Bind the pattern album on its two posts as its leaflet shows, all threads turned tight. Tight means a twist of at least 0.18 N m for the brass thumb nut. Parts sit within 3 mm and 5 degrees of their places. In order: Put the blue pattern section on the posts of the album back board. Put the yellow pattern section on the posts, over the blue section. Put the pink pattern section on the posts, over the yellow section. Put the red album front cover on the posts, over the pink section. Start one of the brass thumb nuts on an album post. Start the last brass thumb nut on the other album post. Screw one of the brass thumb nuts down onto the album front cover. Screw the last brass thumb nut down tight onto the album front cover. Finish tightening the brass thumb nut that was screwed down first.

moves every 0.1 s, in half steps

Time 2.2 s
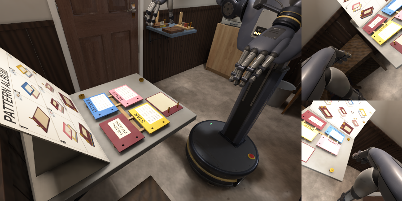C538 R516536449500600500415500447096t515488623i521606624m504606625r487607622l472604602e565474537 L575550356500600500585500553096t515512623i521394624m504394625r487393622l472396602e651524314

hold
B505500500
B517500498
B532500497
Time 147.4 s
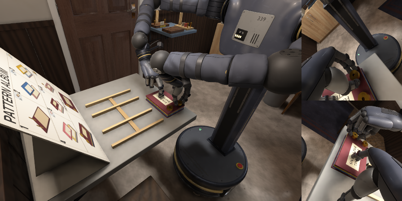C538 R510599407501600495554495416096t515488623i524606624m506607625r490541566l479539560e506519499 L536598382500600501418500443018t515471624i523438625m506438625r490458556l478458551e575533326

L499502498498590501500
Rm499490504 L498502496497546499500
Rm499489504 L498502496497514499500i500506498m499505497r499499500
hold
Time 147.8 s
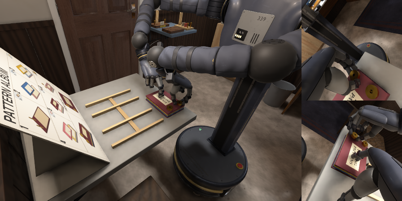C538 R510599408501600495554495416096t515488623i524606624m506607626r490541566l479539560e506519499 L536598382500600500402501481018t516472624i524438625m506439625r490457556l478458551e569531334

hold
Lt500492498i499503499m500502499
L498502496498492501500t500499500i499500500m501500500
Rm499489503 L498502496498454501500t500501500i499499500m501499500r501500500e518500470
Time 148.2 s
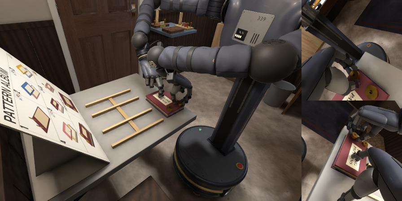C538 R510599408501600495554495416096t515488623i524606624m506607626r490541566l479539560e506519499 L536598382500600500402500479019t516472624i524438625m506438625r490457556l478458551e570531334

L498502496500414500500t500502500i500497500m500498500e538500441
Rm499489502 L496502497501394502500t501503500i500496500m500496500
L496502497500390500500t501505499i500493500m500493500r500501501l500501501e561504424
L498502496500390500500t500503500m500494500r500502504l500502504
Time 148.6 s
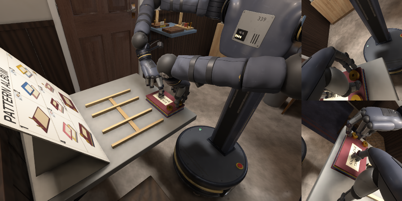C538 R510599407501600495554495416096t515488623i524606624m506606625r490541566l479539560e506519499 L537598382500600499448500414030t516477624i523432625m506432625r491458557l478459551e579532320

L496502497500390500500t499501500l501503504e572484427
L496502497501390502500t499499500r500503504l501501505
L496500497501394502500r499501506e554454453
L497500499501416502500l500500503e530438472
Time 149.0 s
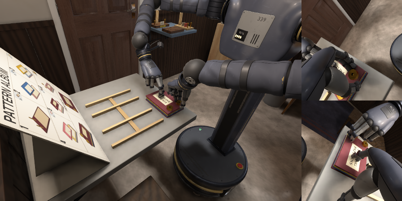C538 R510599407501600495554495416096t515488623i524606624m506606625r490541566l479539560e506520499 L537598382500600499524499403032t515477624i523430625m506430625r490460563l479460557e593526308

L496500500501440502500
Rm499491503 L496500500500450500500l500500502
L497500499500452500500r500500501
L500502500502452499500e505478497
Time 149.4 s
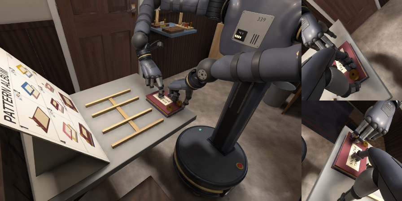C538 R510599407501600495554495416096t515488623i524606624m506606625r490541566l479539560e506520499 L536598382500600499555499417032t515477624i523430625m506430625r490460566l478460559e594514307

L500502500502450499500l501501501e517534486
Re493494483 L497504499500446500500e525572480
L495502498500446500500e525590487
Rm500490503 L495502498500436500500e521606498
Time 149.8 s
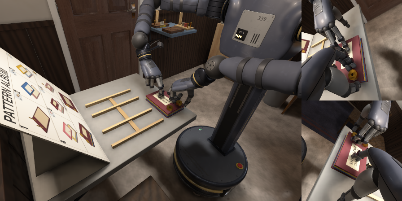C538 R510599407501600495554495416096t515488623i524606624m506606625r490541566l479539560e506519499 L537598382501600500586499448032t515477624i523430625m506430625r490460566l479461560e598526304

L496502497498414501500
L494500497498396501500
L493500499500392500500
L496502500500412500500
